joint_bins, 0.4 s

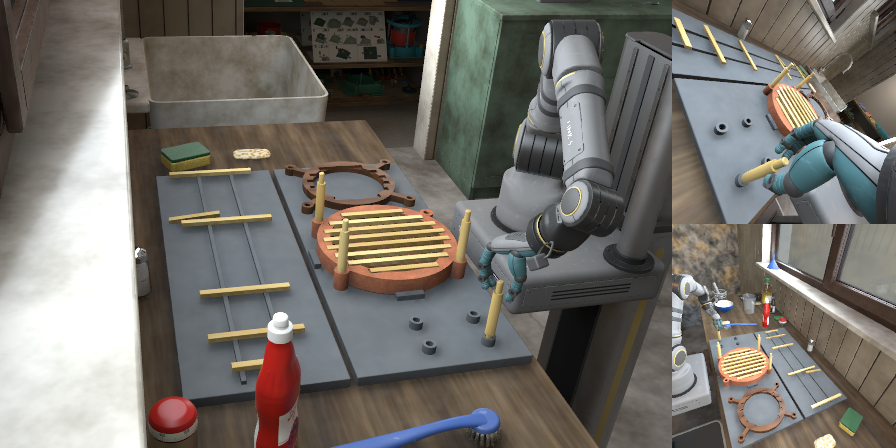R joints -55 24 14 95 -30 91 146, 276 298 124, 0 0 -100, 37 -93 0, 29, tips 13 19 105, 20 60 106, 5 60 105. Torso joints 538. Base. Camera 793 1138 779, -25 -82 -51, -97 25 6

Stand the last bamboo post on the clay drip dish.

128 131 128 130 127 124 130 92 128 128 128 128 128 128 128 128 128 128 128 128 128
